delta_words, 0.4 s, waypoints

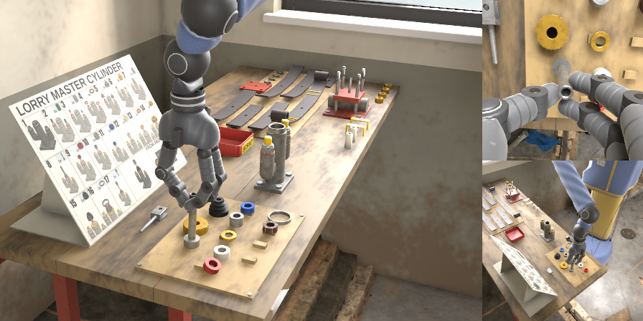R -83 521 978, 0 100 2, 93 0 -38, 1, tips 0 -13 176, 15 15 178, -15 6 176. Base. Camera 629, 1 41 91, 100 -2 0

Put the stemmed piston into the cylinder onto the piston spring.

R up 16 away 1 close 1t500506498i500492497m500500500 B500500500
